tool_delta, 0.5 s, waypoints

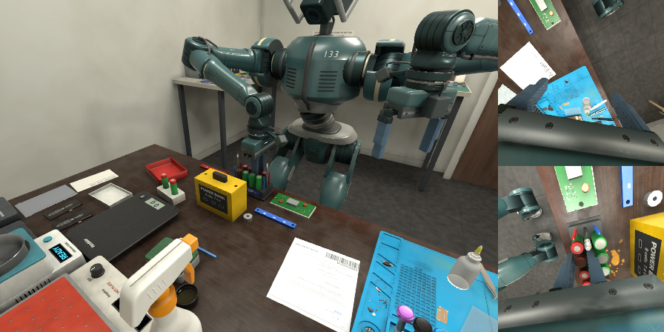R 29 376 642, 0 100 1, -57 1 -82, 22. L 316 205 449, -1 100 0, 97 1 26, 110. Base. Camera 436, 0 48 88, 100 0 0

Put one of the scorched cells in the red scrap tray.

R500500491500500500487 L500500500 B500500500
